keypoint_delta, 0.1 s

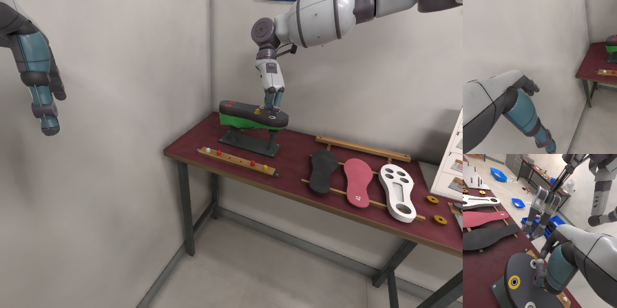R 146 323 713, 1 100 0, 2 0 -100, 3, tips 24 41 133, 27 72 135, 9 55 79. L -293 162 351, 0 100 0, 51 0 -86, 119, tips 21 13 152, 30 -130 154, 6 -130 154. Base. Camera 497, 2 58 82, 100 -4 0

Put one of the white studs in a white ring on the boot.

R506508499499500496499500505t501505498i501494498m500500500 L500500500 B500500500
